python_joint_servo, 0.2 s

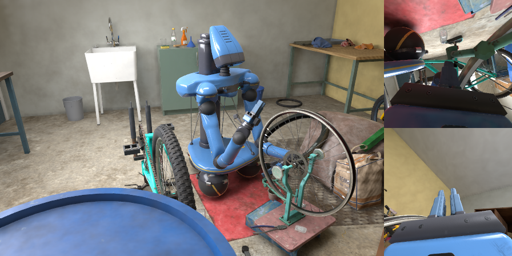R joints 17 26 121 127 -44 63, 501 -216 797, 20 52 83, 10 -85 51, 16. L joints -14 21 79 67 -106 -110, 461 -79 278, -40 -81 -42, 74 -56 37, 0. Torso joints 10. Base. Camera 1401 -1461 1270, -71 59 -38, 65 76 -2
right.servo_j([0.299, 0.453, 2.109, 2.210, -0.773, 1.096])
right.gripper.move(0.016)
left.servo_j([-0.236, 0.373, 1.373, 1.167, -1.846, -1.915])
left.gripper.move(0.000)
torso.move(0.010)
base.move(0.000, 0.000, 0.000)

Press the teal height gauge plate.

right.servo_j([0.299, 0.453, 2.110, 2.209, -0.773, 1.098])
left.servo_j([-0.236, 0.379, 1.372, 1.169, -1.847, -1.911])
left.gripper.move(0.001)
